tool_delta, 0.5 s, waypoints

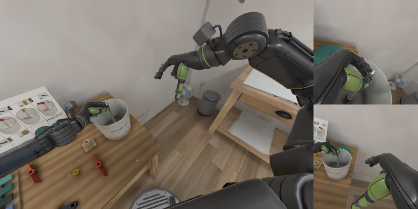R 37 225 312, -38 92 -10, -51 -12 85, 96, tips 15 -12 123, 24 105 124, 6 106 125, -10 40 66, -22 39 59. L -262 416 389, 65 46 61, 69 -1 -72, 5, tips 14 -35 125, 24 -55 125, 7 -55 125, -10 -43 56, -22 -42 51. Base. Camera 621, 0 71 70, 100 0 0

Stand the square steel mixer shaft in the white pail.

R500500500t500500500i499500500r500500500l500500500 L494499503500500500495t500486495i499504499m499509495r500500499l501501501 B500500500
